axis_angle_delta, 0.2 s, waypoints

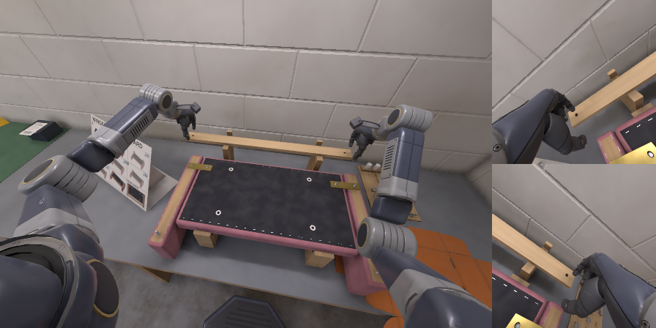R 666 -306 263, -1 1 -100, 100 0 -1, 33, tips 15 13 125, 15 80 126, 7 43 74, -10 40 66, -21 39 59. L 674 332 263, -1 1 -100, -100 0 1, 34, tips 15 -13 124, 15 -81 125, 6 -43 74, -10 -40 66, -22 -39 59. Base. Camera 113 13 740, 66 10 -75, 16 -99 0

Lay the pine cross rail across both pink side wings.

right position: 4.3 -0.3 -2.9; rotation: -0.57 -0.62 -0.53 0.8; gripper: 4.1; thumb: 0.0 -0.6 0.0; index: 0.0 0.5 0.0; middle: 0.0 0.0 0.0; ring: 0.0 0.0 0.0; little: 0.0 0.0 0.0
left position: 4.2 2.4 -2.9; rotation: -0.08 -0.69 -0.72 0.6; gripper: 4.1; thumb: 0.0 0.5 0.0; index: 0.0 -0.5 0.0; middle: 0.0 0.0 0.0; ring: 0.0 0.0 0.0; little: 0.0 0.0 0.1
base: 0.0 0.0 0.1
